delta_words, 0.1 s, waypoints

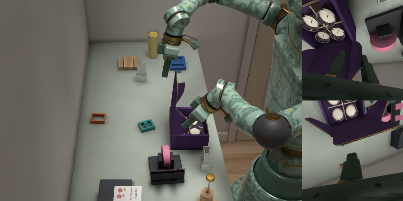R 54 888 1182, -17 96 -22, 2 -22 -97, 0. L 135 1006 1047, -50 84 22, -49 -7 -87, 33. Base. Camera 1170, 0 65 76, 100 0 0

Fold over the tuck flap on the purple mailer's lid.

R right 15 down 3 near 32 tipaway 1 ccw 1 tipright 2 L right 0 tipaway 0 close 33 B500500500
